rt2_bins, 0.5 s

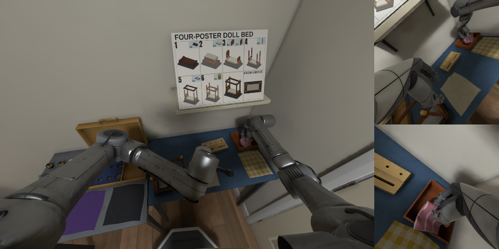R 670 -466 58, -28 -3 -96, 95 11 -28, 0, tips 19 49 132, 26 63 135, 6 60 134, -11 47 61. L 414 -105 233, 0 0 -100, -98 20 1, 32, tips 15 -26 134, 26 -75 135, 6 -75 135, -11 -43 72. Base. Head -4 45. Camera 137 -8 783, 70 -5 -71, -7 -100 0

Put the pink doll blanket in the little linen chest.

0 142 130 114 130 114 128 255 128 128 128 128 128 128 128 128 128 128 128 128 128 128 128 128 128 128 175 128 128 128 128 128 128 128 128 128 128 128 128 128 128 128 128 128
